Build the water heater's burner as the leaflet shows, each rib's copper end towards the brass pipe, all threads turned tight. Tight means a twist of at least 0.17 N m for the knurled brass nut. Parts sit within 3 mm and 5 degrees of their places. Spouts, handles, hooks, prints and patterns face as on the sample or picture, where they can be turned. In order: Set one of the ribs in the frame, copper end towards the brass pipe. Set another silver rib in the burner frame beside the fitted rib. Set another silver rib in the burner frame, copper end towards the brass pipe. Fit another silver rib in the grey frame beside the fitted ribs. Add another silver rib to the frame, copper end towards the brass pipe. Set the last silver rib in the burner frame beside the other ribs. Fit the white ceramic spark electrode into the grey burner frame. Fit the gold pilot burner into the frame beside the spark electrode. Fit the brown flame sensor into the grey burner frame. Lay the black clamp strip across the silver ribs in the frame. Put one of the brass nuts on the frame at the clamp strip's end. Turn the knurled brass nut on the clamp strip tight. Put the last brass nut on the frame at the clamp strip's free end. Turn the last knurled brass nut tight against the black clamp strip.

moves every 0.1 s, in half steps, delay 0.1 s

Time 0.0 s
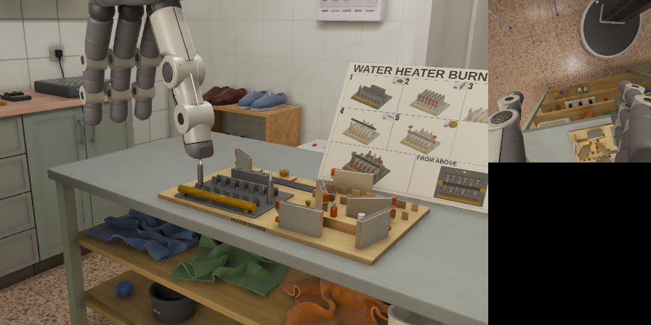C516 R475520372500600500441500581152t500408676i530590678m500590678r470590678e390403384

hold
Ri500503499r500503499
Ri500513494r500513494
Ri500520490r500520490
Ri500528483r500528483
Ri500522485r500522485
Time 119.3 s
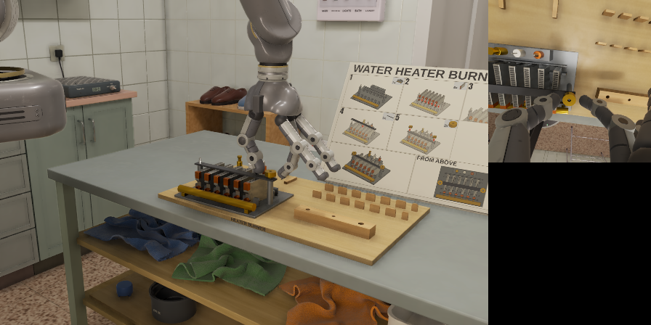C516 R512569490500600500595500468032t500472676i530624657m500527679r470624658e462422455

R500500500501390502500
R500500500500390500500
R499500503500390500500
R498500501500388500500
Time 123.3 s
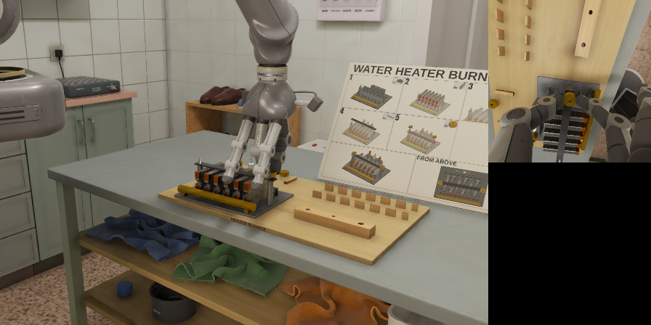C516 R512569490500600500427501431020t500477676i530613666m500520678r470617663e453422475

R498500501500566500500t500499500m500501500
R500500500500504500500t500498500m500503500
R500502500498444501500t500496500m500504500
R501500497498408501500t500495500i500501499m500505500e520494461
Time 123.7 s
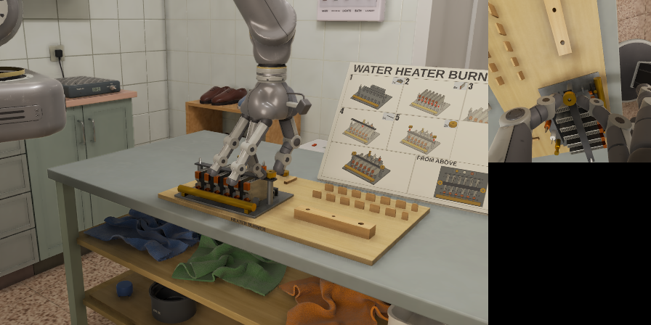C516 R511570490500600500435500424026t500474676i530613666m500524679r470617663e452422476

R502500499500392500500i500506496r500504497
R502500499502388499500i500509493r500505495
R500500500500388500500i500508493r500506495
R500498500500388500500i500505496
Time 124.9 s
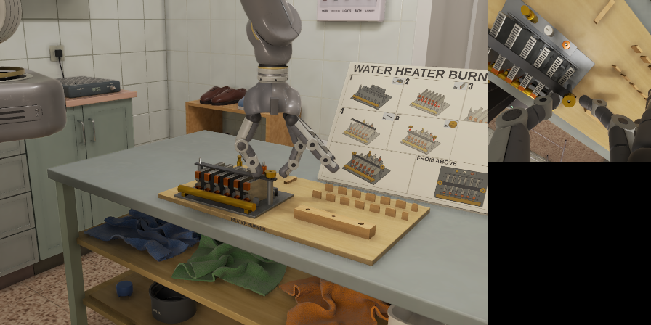C516 R512569490500600500594500534032t500471676i530625657m500527679r470622659e465423450

R500500500498390501500
R498500501498388501500e520514461
R498500501501388502500
R499500498501392502500
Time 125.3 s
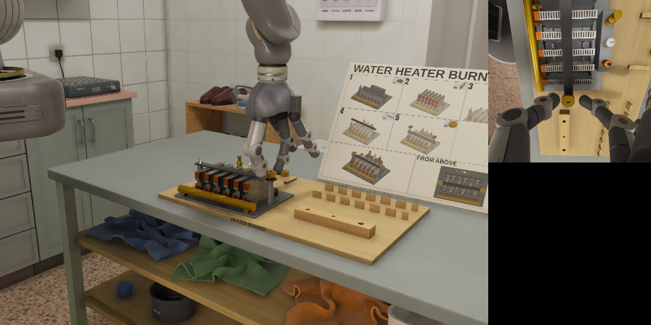C516 R512569490500600500545500589032t500471676i530625657m500527679r470622659e469426442

R500500500500394500500
R498500501500394500500
R498500501500396500500t500504500m500495500r500502498
R499500498500406500500t500506500m500494500
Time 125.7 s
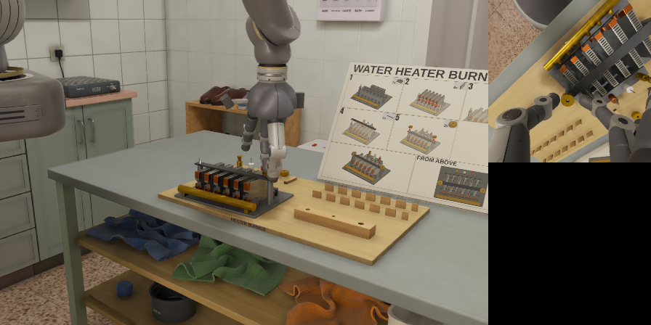C516 R512569490500600500464500593031t500472676i530625657m500526679r470622659e472428435

R500502500500420500500m500494500
R500500500500454500500t500503500m500494500r500503497
R500500500500486500500t500500499m500494499
R499500503500498500500m500494499
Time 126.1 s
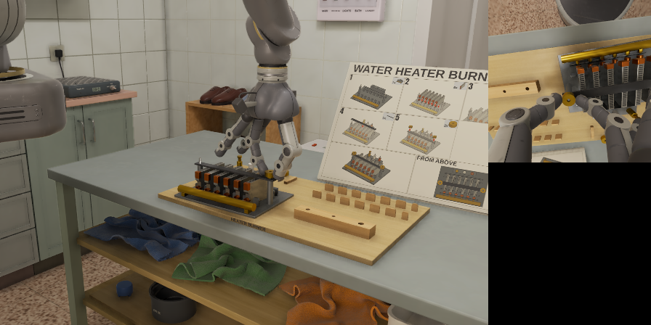C516 R512569490500600500432500573021t500475677i530625657m500519679r470621661e473430432

Rt500505498i500498501m500496498r500503497
R500500500500504500500i500495504r500501499
R502500499500532500500t500506499i500493506r500499500e498498504
R501498502500564500500
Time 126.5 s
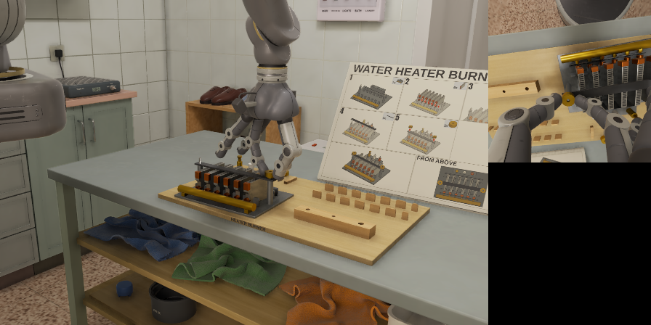C516 R512570490500600500440500580020t500476676i530621660m500519678r470618663e473430433

R501498502500586500500t500504499i500494505m500496499r500501499
R500498500500600500500
R500498500500606500500i500497502r500503497e488486526
R500498500500606500500
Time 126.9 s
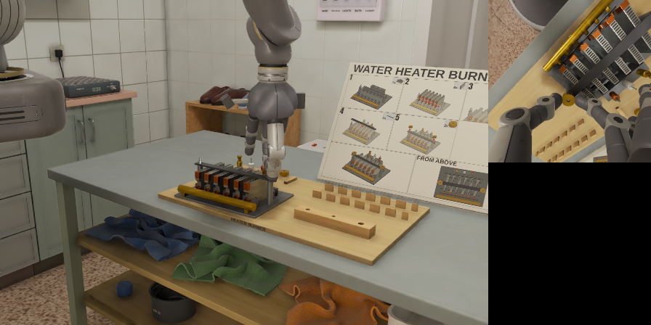C516 R512569490500600500509500600020t500476676i530615665m500519678r470615665e470427439

R500500500500608500500i500498501
R500500500500610500500
R500498500500610500500
R498500501500612500500
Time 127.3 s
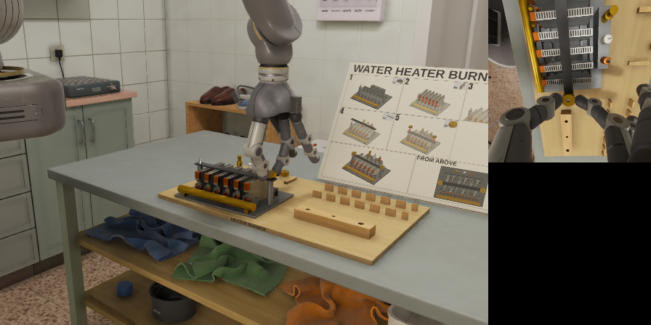C516 R512569490500600500581500558020t500476676i530613666m500519678r470612667e467424446

R498500501500612500500e484492531
R498498501500612500500
R500500500500610500500
R500500500500610500500
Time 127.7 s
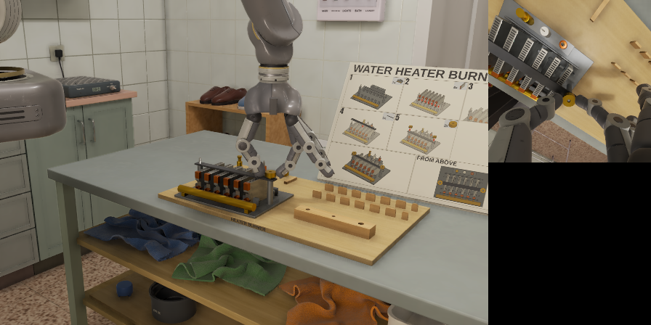C516 R512570490500600500597500475020t500476676i530613666m500519678r470612667e463422454

R497500499500612500500
R497500499500612500500e481496533
R498500501500612500500
R498500501500610500500
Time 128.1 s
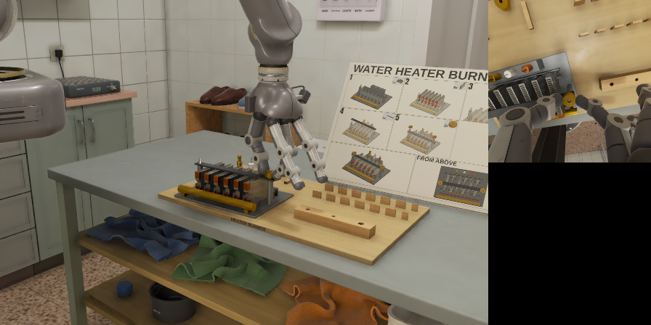C516 R512570490500600501543501410020t500477676i530613666m500520679r470612667e459421462

R498500501500610500500
R498500501500612500500e481500538
R498500501498612501500
R498500501498610501500t500502499r500505496
